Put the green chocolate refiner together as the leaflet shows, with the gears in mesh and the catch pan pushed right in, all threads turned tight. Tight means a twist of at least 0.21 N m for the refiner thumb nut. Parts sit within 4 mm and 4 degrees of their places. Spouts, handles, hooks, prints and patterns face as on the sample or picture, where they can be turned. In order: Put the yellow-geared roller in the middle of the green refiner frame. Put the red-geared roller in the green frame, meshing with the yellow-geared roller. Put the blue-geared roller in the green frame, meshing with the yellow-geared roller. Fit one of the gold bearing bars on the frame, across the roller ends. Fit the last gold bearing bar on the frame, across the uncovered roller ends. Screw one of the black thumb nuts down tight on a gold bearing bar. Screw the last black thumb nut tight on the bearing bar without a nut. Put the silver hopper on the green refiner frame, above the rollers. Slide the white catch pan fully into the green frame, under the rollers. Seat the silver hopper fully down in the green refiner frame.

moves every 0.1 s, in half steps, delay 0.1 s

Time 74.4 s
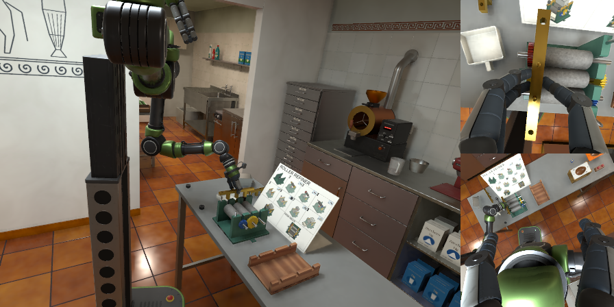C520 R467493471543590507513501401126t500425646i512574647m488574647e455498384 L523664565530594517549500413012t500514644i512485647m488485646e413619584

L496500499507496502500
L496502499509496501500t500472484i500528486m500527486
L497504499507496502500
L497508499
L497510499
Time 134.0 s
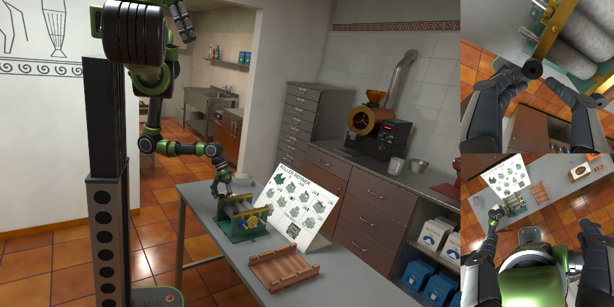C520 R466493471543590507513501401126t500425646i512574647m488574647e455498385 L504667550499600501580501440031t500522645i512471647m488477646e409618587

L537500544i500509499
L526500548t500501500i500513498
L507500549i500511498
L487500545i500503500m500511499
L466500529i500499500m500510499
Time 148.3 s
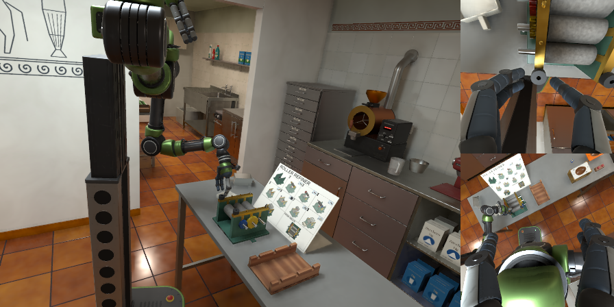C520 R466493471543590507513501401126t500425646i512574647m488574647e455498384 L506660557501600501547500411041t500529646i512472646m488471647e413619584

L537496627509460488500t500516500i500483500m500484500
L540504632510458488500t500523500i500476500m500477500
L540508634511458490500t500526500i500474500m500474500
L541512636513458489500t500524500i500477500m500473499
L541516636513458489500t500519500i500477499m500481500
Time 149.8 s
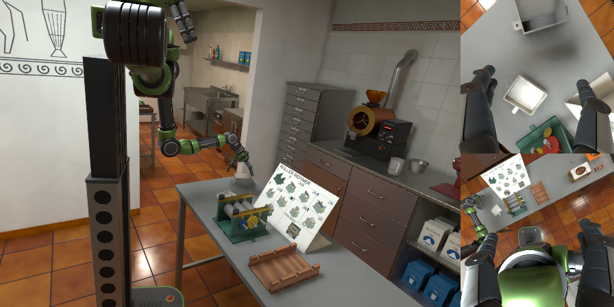C520 R466493471543590507513501401126t500425646i512574647m488574647e455498384 L532667636506595530598501478126t500575645i512426647m488426647e433619587

L541536624516460498500
L536534612515464499500
L532530593513472500500
L523522570510478498500
L515514548508486499500
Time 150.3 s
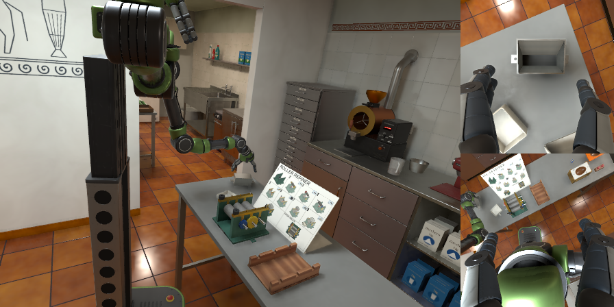C520 R467493471543590507513501401126t500425646i512574647m488574647e454498384 L540674660497592540600501505126t500575645i512426646m488426647e448616596

hold
hold
hold
L498500501
hold
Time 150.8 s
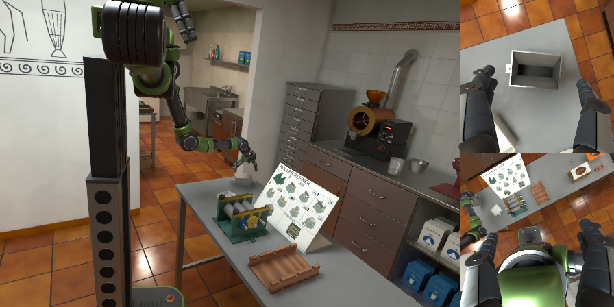C520 R466493471543590507513501401126t500425646i512574647m488574647e454498384 L542676666495590543599500511126t500575645i512426646m488426647e452614598

L498502501
L499510504
L496522508
L496540512499500498500
L495556517
L496564518497498499500
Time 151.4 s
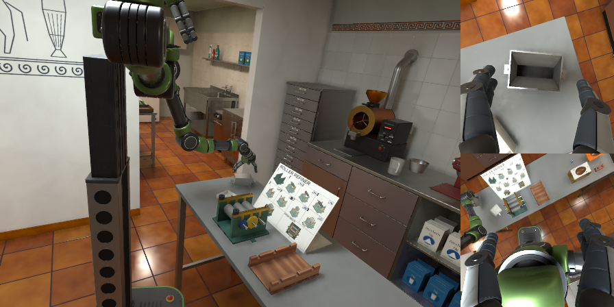C520 R467493471543590507513501401126t500425646i512574647m488574647e454498384 L542679667495590543599500511126t500575645i512426646m488426647e453614599

L497564520
L495554517
L496542512
L497526510
L496516506t500496500i500504500m500503500
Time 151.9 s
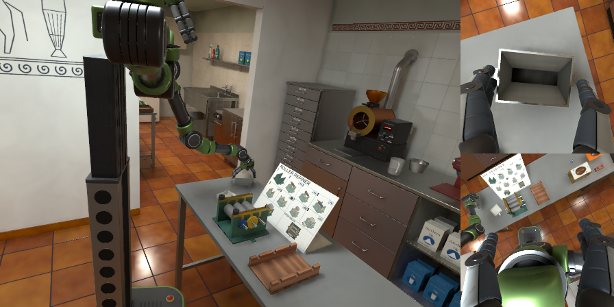C520 R467493471543590507513501401126t500425646i512574647m488574647e454498384 L541691670495591542599500512126t500575645i512426646m488426647e457612603

Lt500488500i500512500m500511500
L497504503t500493503i500505502m500505502
Lt500483505i500511504m500513504
Lt500469506i500522506m500522506
L498504501t500464504i500528505m500529506
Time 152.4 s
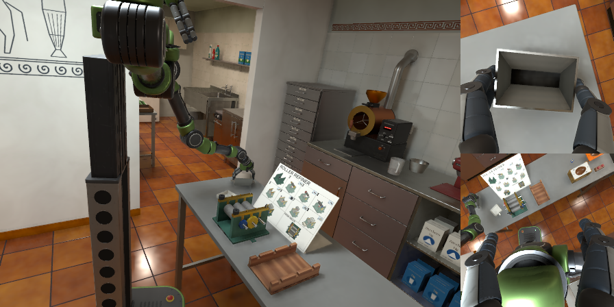C520 R466493471543590507513501401126t500425646i512574647m488574647e454498384 L541693671495591542599500512117t500566647i512433648m488432648e458611604

Lt500465502i500530503m500530504
Lt500465501i500531503m500531504
hold
L496502499
L496498499
L496490499
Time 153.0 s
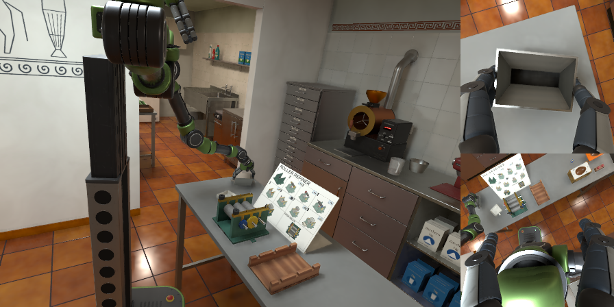C520 R466493471543590507513501401126t500425646i512574647m488574647e455498384 L541693671495591542599500512112t500563648i512434649m488434648e458611604

L496478499
L498462501
L498452501
L497454499
L497462499
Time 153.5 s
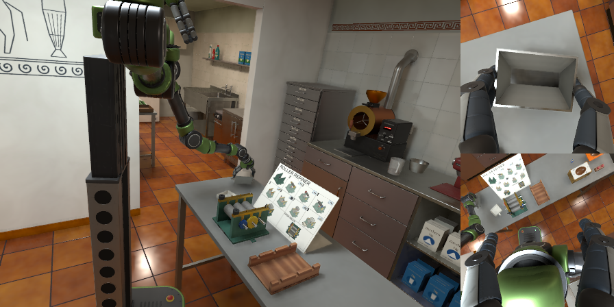C520 R467493471543590506513501401126t500425646i512574647m488574647e454498384 L541688671495591541599500512112t500563648i512434649m488434648e456612602

L498474501
hold
hold
L498498501
hold
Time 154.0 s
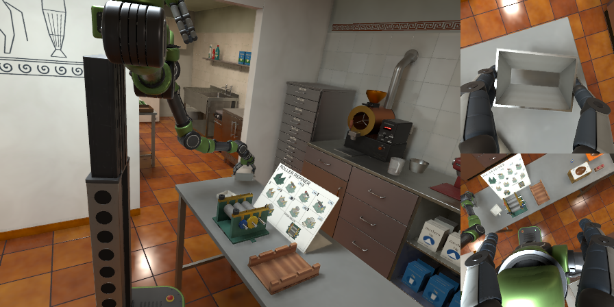C520 R467493471543590506513501401126t500425646i512574647m488574647e454498384 L541683671495591542599500512112t500563648i512434649m488434648e455613602

hold
L498486488500504500500
L497474474500508500500
L496452448500516500500
L494436430500520500500
L494420408502526499500
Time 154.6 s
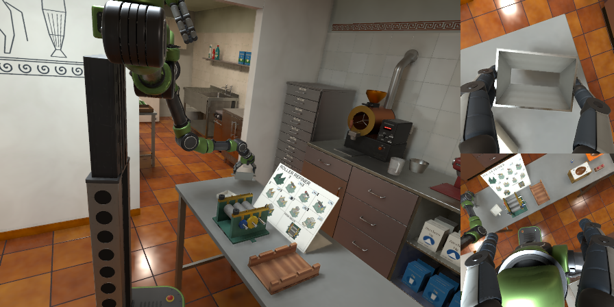C520 R467493471543590506513501401126t500425646i512574647m488574647e454498384 L541679666497591542600500506112t500563648i512434649m488434648e452614599

L492414395500530500500
L492414384500534500500
L492416377500536500500
L492424373500536500500
L493432369500538500500
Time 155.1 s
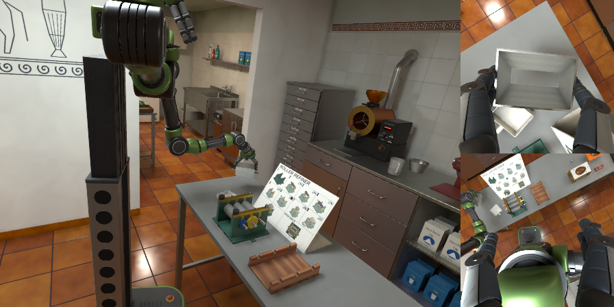C520 R466493471543590506513501401126t500425646i512574647m488574647e454498384 L540662644507590542599500484112t500563648i512434649m488434648e441618590

L491440365498538501500
L493446362498540501500
L492454360498540501500
L491458359500542500500m500531504
L491464359500542500500
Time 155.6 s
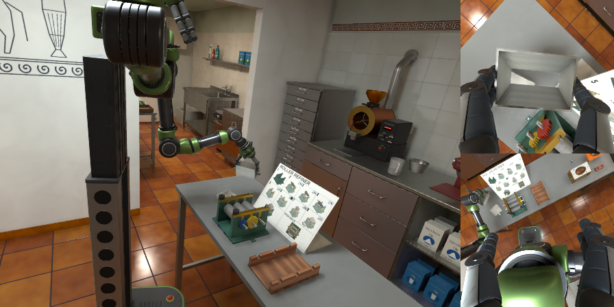C520 R466493471543590506513501401126t500425646i512574647m488574647e455498384 L539651616518590539591500458112t500563648i512434649m488434648e432619584

L491470357498542501500
L492476356498542501500
L492484354498542501500
L492496354498542501500
L490506355498542501500
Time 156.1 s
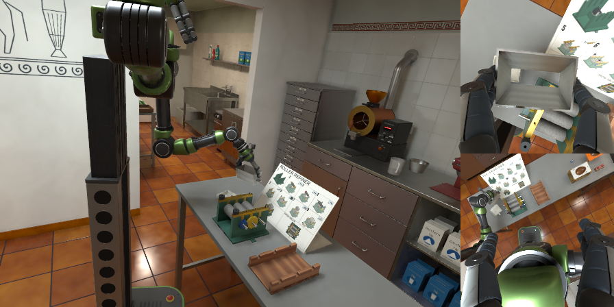C520 R467493471543590507513501401126t500425646i512574647m488574647e455498384 L538646586528590532575501433112t500563648i512434649m488434648e427620582

L491520359498542501500
L491532363499540498500
L493544381497536499500
L493550405498528501500
L495550438498518501500
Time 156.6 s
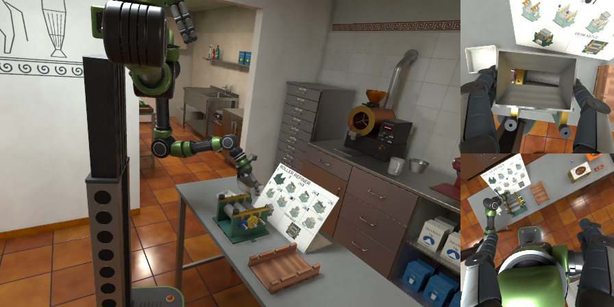C520 R466493471543590507513501401126t500425646i512574647m488574647e455498384 L537651558536590524554501416112t500563648i512434649m488434648e426620582

L497544467
L497530486499506498500
hold
hold
hold
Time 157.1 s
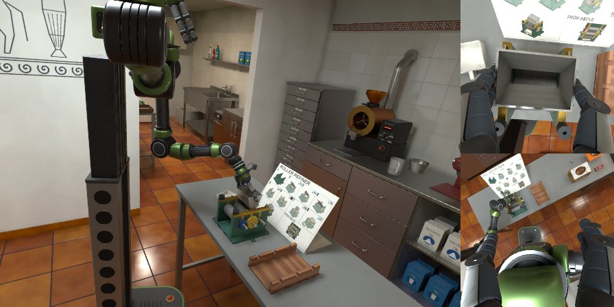C520 R467493471543590507513501401126t500425646i512574647m488574647e455498384 L537658552537590521548500412112t500563648i512434649m488434648e426620582

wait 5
L497496503
hold
hold
hold
L499500503
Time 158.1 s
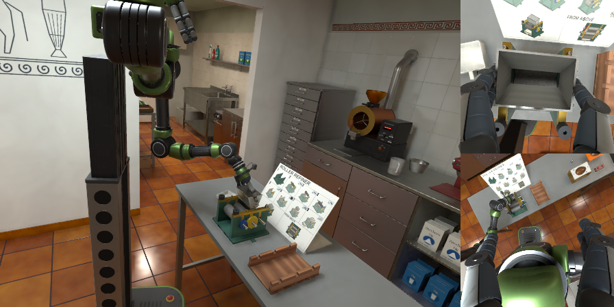C520 R466493471543590507513501401126t500425646i512574647m488574647e455498384 L537658552537590521548500412112t500563648i512434649m488434648e426620582

L499502503499498503500
L501506502497496503500i500530503m500532504
L499508503497496503500
L498512501
L496514501
L496514501
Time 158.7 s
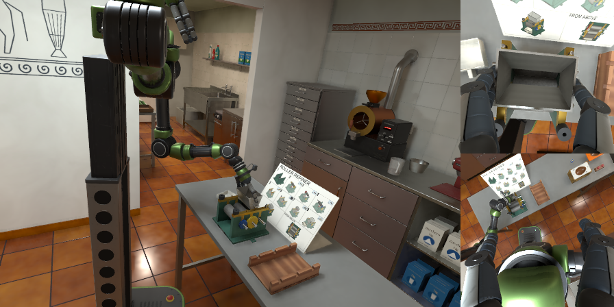C520 R467493471543590507513501401126t500425646i512574647m488574647e455498384 L537660552536591520550500413112t500563648i512434649m488434648e427620582

L496514501
L498512501
L498512501
L498514501
L499514503
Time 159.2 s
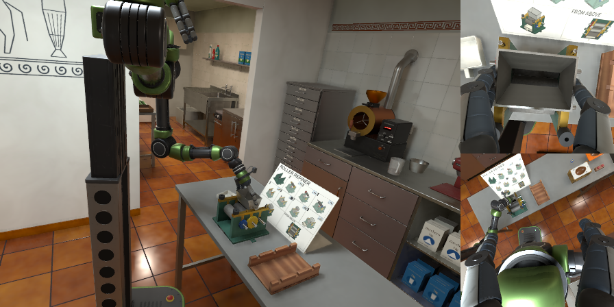C520 R466493471543590507513501401126t500425646i512574647m488574647e455498384 L537663552535591520550500413112t500563648i512435649m488434648e426620582

L497512503
hold
L496504501
hold
hold
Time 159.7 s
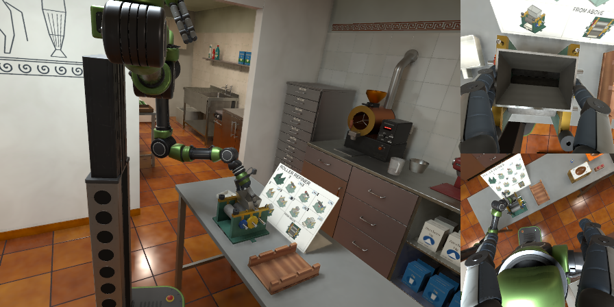C520 R466493471543590507513501401126t500425646i512574647m488574647e455498385 L537664552536591521550500413112t500563648i512434649m488434648e426620582

L499498503
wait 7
Lt500472502i500525503m500528504
L496500501t500488502i500510502m500512503
L496504501t500501500i500499500m500499500
Lt500501500i500498500m500498500
Lt500502501i500498501m500498501
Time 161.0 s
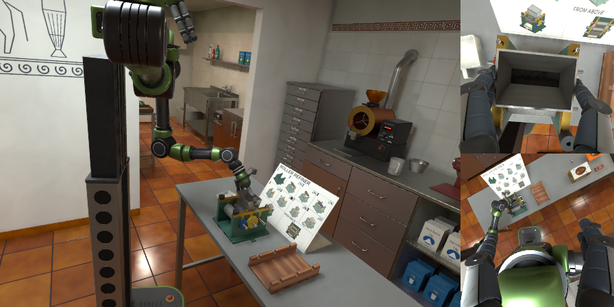C520 R466493471543590507513501401126t500425646i512574647m488574647e455498385 L537665552535591520550500413117t500566647i512433648m488432648e426620582

Lt500501501i500499501m500500501
hold
Lm500503501
Lt500499501m500504501
L499502503m500504502
L499500503m500504502
L494492502t500498501
L491482499m500505502
L487464494t500497501m500505502
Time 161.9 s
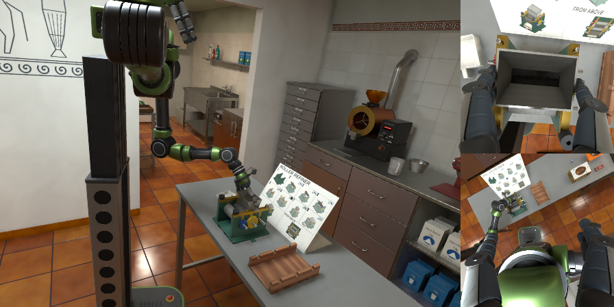C520 R466493471543590507513501401126t500425646i512574647m488574647e455498385 L537664552535591520550500413122t500569648i512431649m488429648e426620582

L485442493t500504499i500498498m500498499
L485430493t500505498i500506498m500496498
L489428498i500507498
L494440500t500503498i500508498
L496452501t500502499i500509499
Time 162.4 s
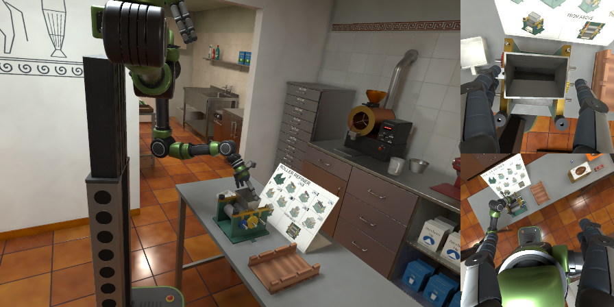C520 R466493471543590507513501401126t500425646i512574647m488574647e455498384 L535654551536591520550500413124t500573646i512436648m488428647e426620582

L499470503i500511500
Li500512500
Li500512500
Li500512500
Li500512500
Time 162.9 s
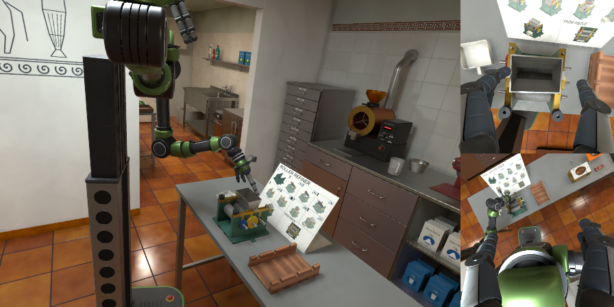C520 R467493471543590507513501401126t500425646i512574647m488574647e455498385 L535648551535591520550500413119t500575645i512452647m488426647e427620581

Li500512500
Li500512500
Li500512500
Lt500494502i500503499m500503501
Lt500498500i500502500m500501500
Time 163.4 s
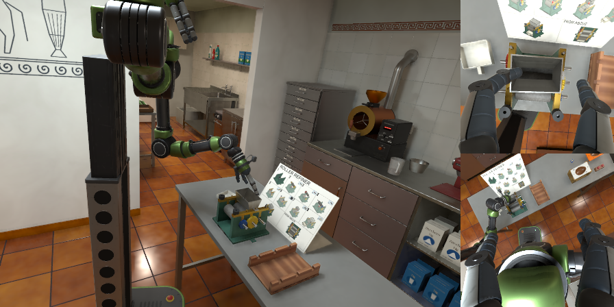C520 R466493471543590507513501401126t500425646i512574647m488574647e455498385 L535648551535591520550500413110t500575645i512470647m488426647e427620581

Lt500490500i500505500m500509500 B494498500
Lt500490499i500504500m500510499 B481494500
Lt500489499i500505500m500510499 B466489501
Lt500489499m500510499 B455485501
Lt500488500m500511500 B450484501
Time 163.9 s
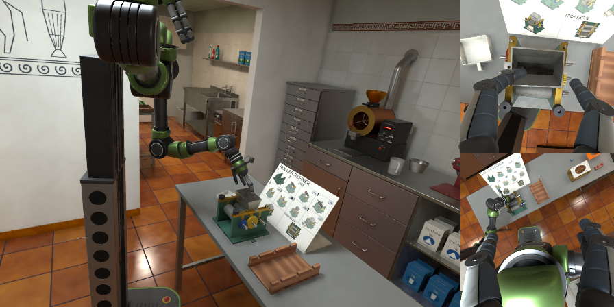C520 R463494469542591506513501401126t500425646i512574647m488574647e445498381 L529649548535592520550500413088t500562646i512475646m488438647e420620578

Lt500487500m500512500 B451484501
Lt500487500m500512500 B458487501
Lt500488500m500512500 B471491501
Lt500488500m500512500 B488496500
Lt500488500m500512500
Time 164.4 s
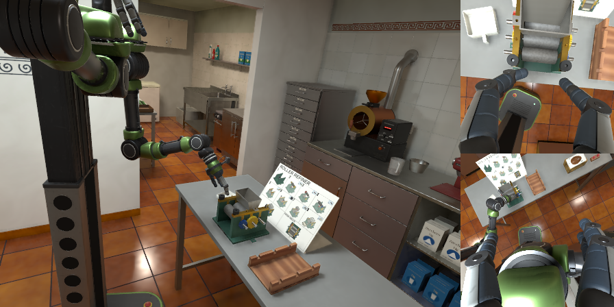C520 R433493454543590507513502401126t500425646i512574647m488574647e427498370 L503647535536591521550500413060t500543645i512477646m488455647e397620567

Lt500488500m500512500
Lt500488500m500512500
Lt500495500m500511500
L483492493t500496500m500505500
Lt500496499i500503499m500503499
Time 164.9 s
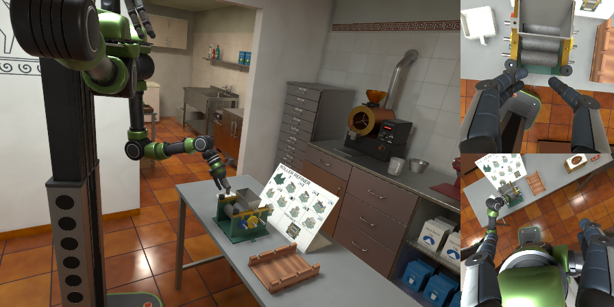C520 R440493457542590507514501401126t500425646i512574647m488574647e426498370 L507649537535592520550500413034t500526645i512477646m488473647e398620567

Lt500484495i500511497m500510497
Lt500498500i500501500m500502500
Lt500504501i500496501
hold
Lt500504501
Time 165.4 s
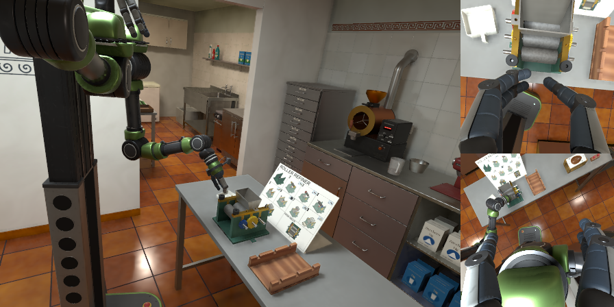C520 R437493456543590507513501401126t500425646i512574647m488574647e426498370 L505648536535591520550500413024t500520644i512481646m488479646e397620566

hold
hold
L493496517500498500500
L497494539500496500500
L498498571500492500500
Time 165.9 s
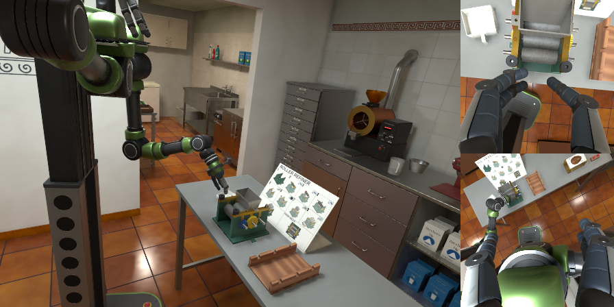C520 R437493456543590507513501401126t500425646i512574647m488574647e425498370 L504648536535591521550500413030t500524645i512477646m488478646e397620567

L497504597500488500500
L492520618500484500500
L489536629500484500500
L488552632499484498500
L488564630500484500500
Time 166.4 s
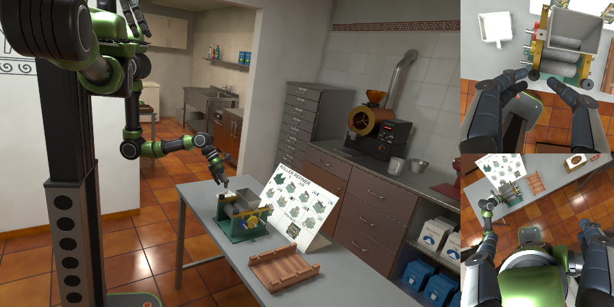C520 R437493456543590507514501401126t500425646i512574647m488574647e426498370 L504650555533592523557500418030t500524645i512477646m488478646e392620568

L488576626502484499500
L491584622502484499500
L491594616502484499500
L492600607500486500500
L492600594500488500500
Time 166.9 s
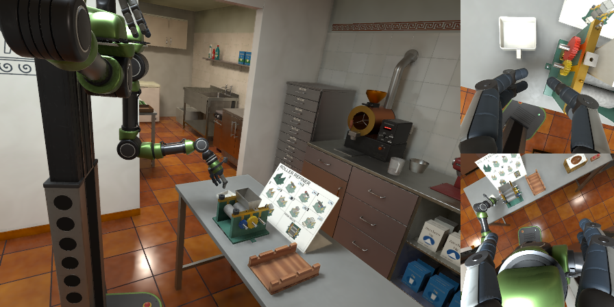C520 R437493456543590507513501401126t500425646i512574647m488574647e426498370 L503666581531591526566500425030t500524645i512477646m488478646e389620567

L493592579502490499500
L492574560502492499500
L494552543502494499500
L496530525
hold
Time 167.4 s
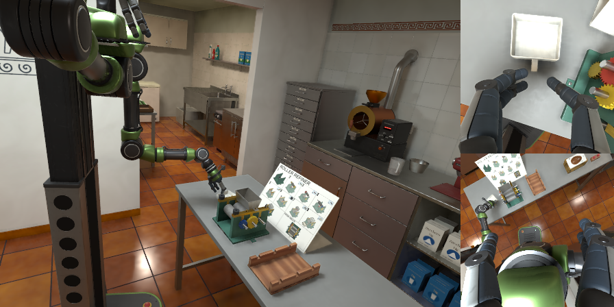C520 R437493456543590507513501401126t500425646i512574647m488574647e426498370 L502683596529591529571500429030t500524645i512477646m488478646e392620567

hold
hold
hold
L501510504
L505524507
L509542512497500499500
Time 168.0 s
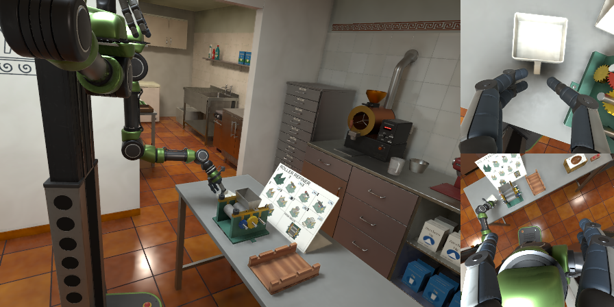C520 R437493456543590507513501401126t500425646i512574647m488574647e426498370 L502685597529591529571500430030t500524645i512477646m488478646e392620567

L512556515
L512564517
L512564517
L509554514
L505540509
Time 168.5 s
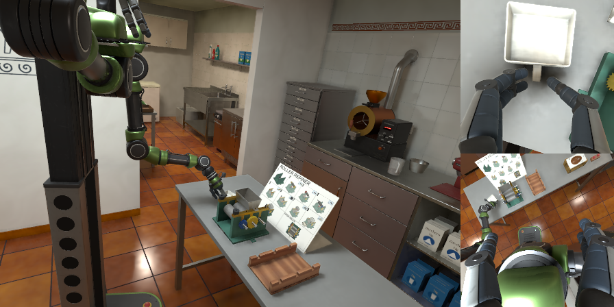C520 R437493456543590507513501401126t500425646i512574647m488574647e426498370 L504696600529591528571499430030t500524645i512477646m488478646e398620569

L502524506
L501514504t500496500i500504500m500504500
hold
L499504503t500495500i500505500m500505500
Lt500495500i500505500m500504500
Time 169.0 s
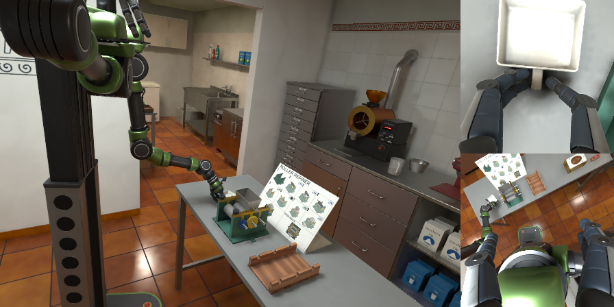C520 R437493456543590507513501401126t500425646i512574647m488574647e426498370 L505701601529591529571499430025t500522645i512480646m488480646e401620570

Lt500495500i500504500m500504500
Lt500495500i500505500m500504500
Lt500495500i500505500
Lt500501500i500500501m500504501
Lt500501500i500499500
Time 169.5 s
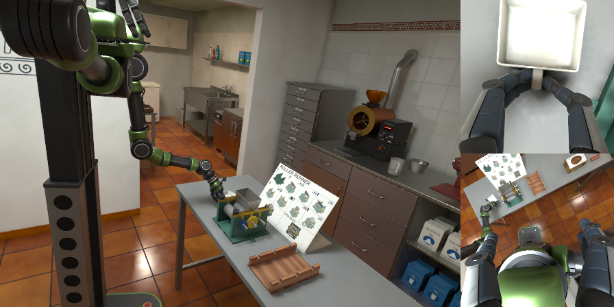C520 R437493456543590507513501401126t500425646i512574647m488574647e426498370 L505701601529591529571500430014t500515646i512485647m488484646e401620570

L498500501t500498499i500502499m500499500
L498496501t500485494i500512496m500508497
L498484501t500474486i500521491m500517492
L498470501t500472484i500524489m500521490
L498462501t500478489i500520491m500517493
L496460501t500479490
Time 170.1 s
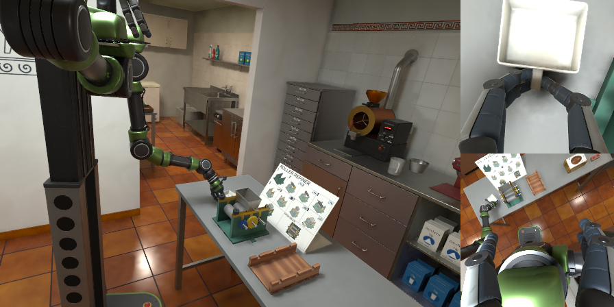C520 R437493456543590507513501401126t500425646i512574647m488574647e426498370 L506700601529591528571500430010t500512644i512486647m488485646e400620570

L496470501t500477488i500523489m500520491
Lt500474486i500525488m500522490
Lt500471483i500528486m500525488
hold
hold
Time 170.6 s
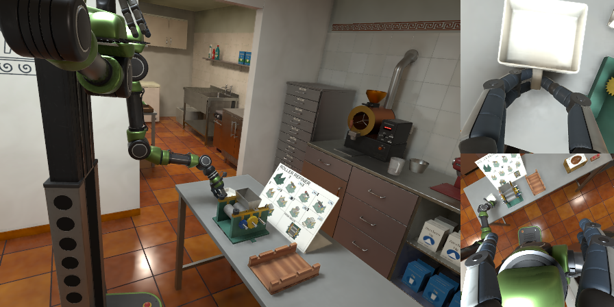C520 R437493456543590507513501401126t500425646i512574647m488574647e426498370 L505695601529592528571499430010t500512644i512486647m488485646e399620569

hold
L494484496
L490466489
L482440481
L475420473502502499500
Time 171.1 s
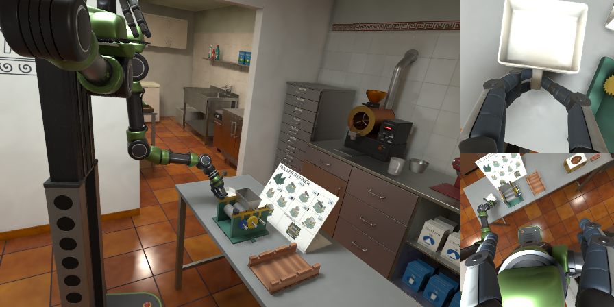C520 R437493456543590507513501401126t500425646i512574647m488574647e426498370 L505693601529591528571499430010t500512644i512486647m488485646e398620569

L470398464
L465386457500504500500
L463380445500504500500
L460382436500504500500
L455392423500506500500
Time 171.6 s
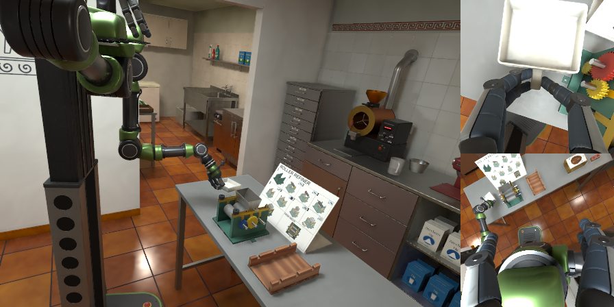C520 R437493456543590507513501401126t500425646i512574647m488574647e426498370 L500673593530591528570499428010t500512644i512486647m488485646e388620566

L452402413
L449418401500506500500
L448432391500506500500
L447450383500506500500
L447466379500506500500
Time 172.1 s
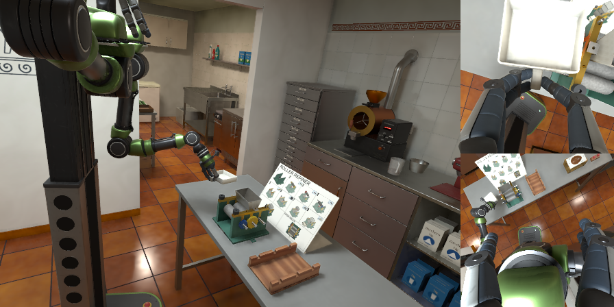C520 R437493456543590507513501401126t500425646i512574647m488574647e426498370 L490654574531591527567500426010t500512644i512486647m488485646e377618566

L450482374500506500500
L452498373500506500500
L454514372497508499500t500472484i500528485
L456528371497508499500
L461542374497508499500
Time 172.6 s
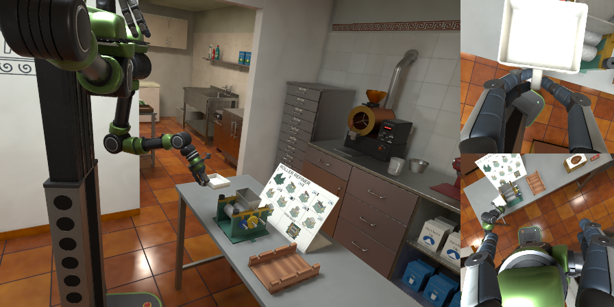C520 R437493456543590507513501401126t500425646i512574647m488574647e426498370 L481650548531591527564501423010t500512644i512486647m488485646e372617575

L465556379500508500500
L472572389500508500500
L478588399500508500500
L490604419498508501500
L500618441498508501500
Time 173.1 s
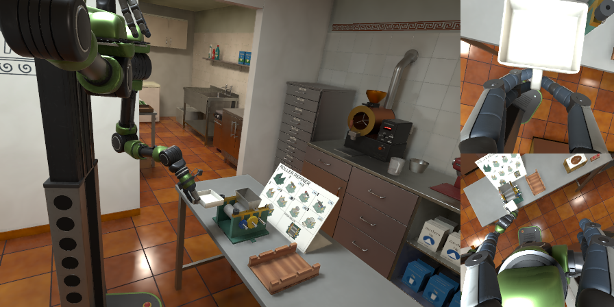C520 R437493456543590507513501401126t500425646i512574647m488574647e426498370 L474663524533591525560501420010t500512644i512486647m488485646e380618580

L512626470498508501500
L521628494497508499500
L528616513497506499500
L531598521499506498500
L529572521
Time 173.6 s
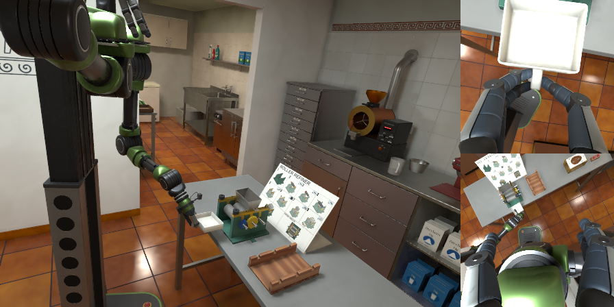C520 R437493456543590507513501401126t500425646i512574647m488574647e426498370 L477687517534591523555500417010t500512644i512486647m488485646e385619575

L526548518
L517524513
hold
hold
L499500503t500473485m500525487
